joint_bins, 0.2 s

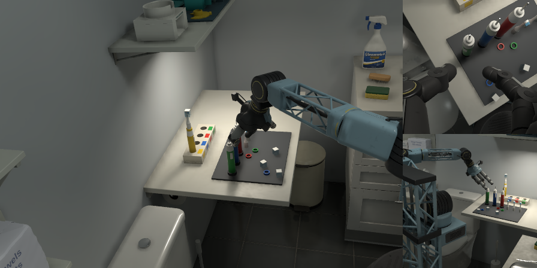R joints -88 72 -96 113 75 58 76, 686 271 1033, 48 -15 -86, -23 -97 4, 40, tips 0 -33 176, 30 124 157, 0 30 178, -30 124 157. Torso joints 471. Base. Camera 35 1268 1800, 55 -65 -52, -81 -58 -12

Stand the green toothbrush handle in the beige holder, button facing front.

140 126 136 117 126 133 129 67 128 128 128 128 128 128 128 128 128 128 128 128 128 128 128 128
